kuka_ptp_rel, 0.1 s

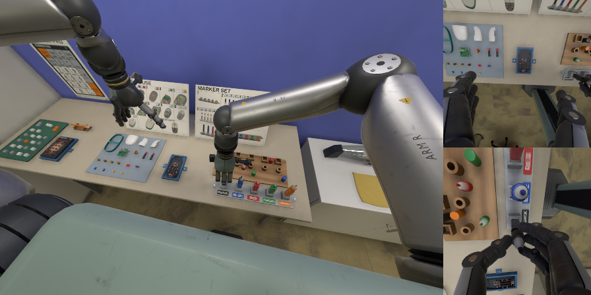R joints 101 -2 -115 100 -62 12 5, 395 63 125, -10 -1 -100, -99 -13 10, 17, tips 0 -16 144, 23 11 145, 0 18 147, -23 9 145. L joints 147 60 -138 116 -83 24 -133, 447 378 329, 0 0 -100, 0 -100 0, 126, tips 0 76 145, 23 -74 147, 0 -74 147, -23 -74 147. Torso joints 812. Base. Camera 127 18 708, 57 12 -81, 21 -98 0

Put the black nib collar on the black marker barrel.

R: PTP_REL {A1 -0.17, A2 -0.03, A3 -0.12, A4 -0.06, A5 0.08, A6 -0.15, A7 -0.04}
R: GRIP(2.3)
